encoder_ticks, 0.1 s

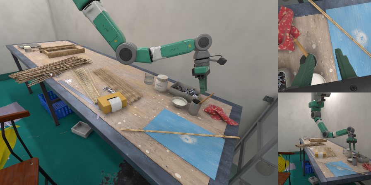R joints -14 35 -11 75 -11 -93 29, 617 171 195, 37 -16 -91, -13 -98 11, 41. Torso joints 266. Base. Camera 576 -466 497, -38 75 -54, 87 49 8
1887,2450,1922,2897,1925,994,2373,41,266,0,0,2048

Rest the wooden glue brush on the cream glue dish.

1830,2484,1910,2840,1860,1018,2519,45,266,0,0,2048
